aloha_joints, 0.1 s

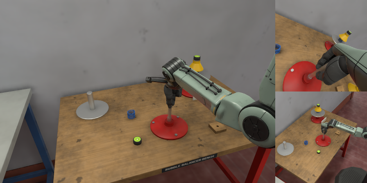R joints -19 -1 97 -27 -70 48, 555 88 147, 0 0 -100, 91 -42 0, 5, tips 19 42 148, 30 66 150, 8 66 149, -13 52 68. Torso joints 830. Base. Camera -183 350 669, 85 -13 -51, -17 -99 -4
[-0.333, -0.015, 1.695, -0.466, -1.218, 0.831, 0.05, 0.019, 0.042, 0.148, 0.030, 0.066, 0.150, 0.008, 0.066, 0.149, -0.013, 0.052, 0.068, 0.830, 0.000, 0.000, 0.000]

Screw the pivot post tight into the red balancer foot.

[-0.396, 0.052, 1.623, -0.582, -1.398, 1.141, 0.00, 0.021, 0.056, 0.143, 0.028, 0.057, 0.147, 0.008, 0.059, 0.146, -0.013, 0.052, 0.068, 0.830, 0.000, 0.000, 0.000]
